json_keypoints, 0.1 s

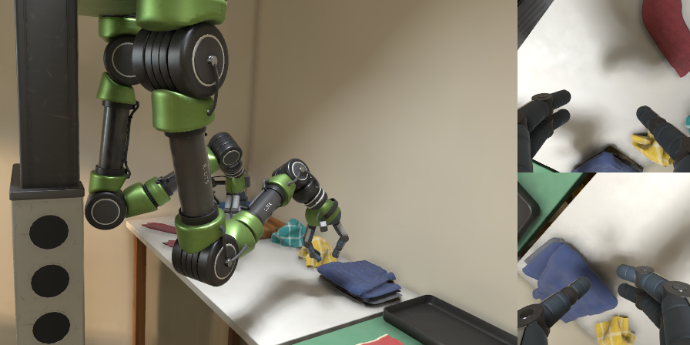R 548 -30 936, 22 3 -97, -87 46 -19, 28, tips 0 -23 146, 12 22 146, -12 22 146. L 404 223 961, 11 -3 -99, 67 74 5, 72, tips 0 45 146, 12 -44 147, -12 -44 146. Base. Camera -145 -981 1376, 44 88 -20, 90 -44 6
{"right": {"points": [520.7, -33.8, 1052.5, 568.7, -41.3, 940.1, 526.6, -19.2, 931.1], "thumb": [0.0, -23.1, 145.5], "index": [11.5, 22.4, 146.4], "middle": [-11.5, 22.4, 146.4]}, "left": {"points": [390.6, 227.0, 1079.8, 435.0, 257.2, 963.0, 373.6, 188.9, 958.2], "thumb": [0.0, 45.0, 145.7], "index": [11.5, -43.7, 146.8], "middle": [-11.5, -44.5, 146.5]}, "base": [0.0, 0.0, 0.000]}

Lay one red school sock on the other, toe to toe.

{"right": {"points": [515.3, -11.8, 1064.0, 558.6, -19.3, 949.7, 513.5, -1.9, 941.9], "thumb": [0.0, -23.7, 144.8], "index": [11.5, 22.9, 146.4], "middle": [-11.5, 22.5, 146.3]}, "left": {"points": [391.0, 219.2, 1076.7, 424.8, 236.4, 958.0, 371.5, 195.5, 955.9], "thumb": [0.0, 28.0, 143.6], "index": [11.5, -30.7, 145.8], "middle": [-11.5, -31.5, 145.5]}}
